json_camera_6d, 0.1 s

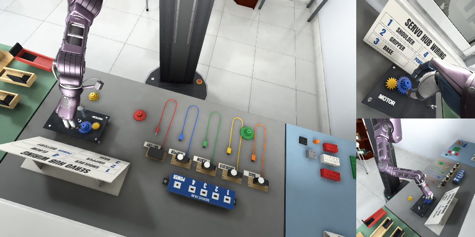R -342 6 642, -9 42 90, -35 84 -42, 28, tips 13 19 105, 20 60 106, 5 59 106, -8 34 55, -18 33 49. Base. Camera 705, 9 -42 -90
{"arm": {"position": [-0.342, 0.006, 0.642], "rotation": [0.935, 0.348, -0.073, -0.345, 0.839, -0.421], "gripper": 0.028, "thumb": [0.013, 0.019, 0.105], "index": [0.020, 0.060, 0.106], "middle": [0.005, 0.059, 0.106], "ring": [-0.008, 0.034, 0.055], "little": [-0.018, 0.033, 0.049]}, "base": [0.000, 0.000, 0.000]}

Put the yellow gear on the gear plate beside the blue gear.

{"arm": {"position": [-0.343, -0.043, 0.640], "rotation": [0.919, 0.384, -0.092, -0.386, 0.823, -0.417], "gripper": 0.028, "thumb": [0.013, 0.018, 0.105], "index": [0.020, 0.060, 0.106], "middle": [0.005, 0.059, 0.106], "ring": [-0.008, 0.034, 0.056], "little": [-0.018, 0.033, 0.049]}, "base": [0.000, 0.000, 0.000]}
